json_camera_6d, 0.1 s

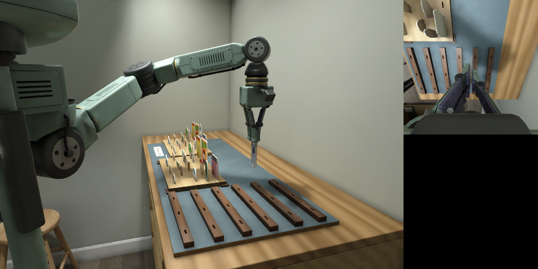R 160 4 749, 2 97 23, 96 -8 26, 2. Base. Camera 369, -1 -97 -23
{"arm": {"position": [0.160, 0.004, 0.749], "rotation": [-0.266, -0.217, 0.939, 0.964, -0.076, 0.255], "gripper": 0.002}, "base": [0.000, 0.000, 0.000]}

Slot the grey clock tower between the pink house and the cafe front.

{"arm": {"position": [0.122, -0.016, 0.785], "rotation": [-0.266, -0.217, 0.939, 0.964, -0.070, 0.257], "gripper": 0.000}, "base": [0.000, 0.000, 0.000]}
